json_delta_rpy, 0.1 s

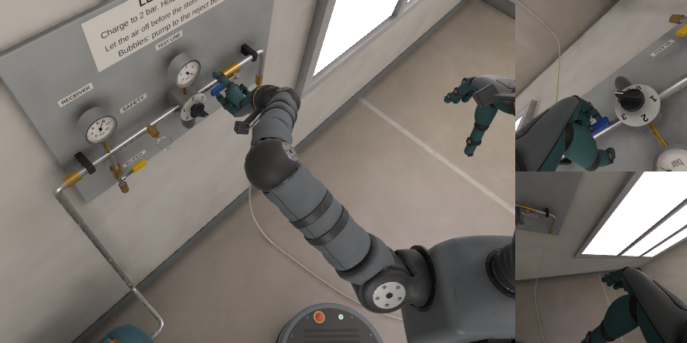R 323 22 1325, 0 0 -100, 100 0 0, 96, tips 15 -12 123, 21 106 124, 4 106 125, -13 107 122, -28 104 102. L 552 471 1138, 72 70 -1, -3 4 100, 31, tips 15 -15 124, 15 -80 125, 6 -43 74, -10 -40 67, -22 -39 59. Camera -99 454 1866, 49 -9 -87, -2 -100 9

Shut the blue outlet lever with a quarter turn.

{"right": {"position": {"x": -0.1, "y": 0.7, "z": 0.0}}, "left": {"position": {"x": 0.4, "y": 1.1, "z": 9.9}, "rotation": {"roll": -1.9, "pitch": -1.8, "yaw": 0.0}}}
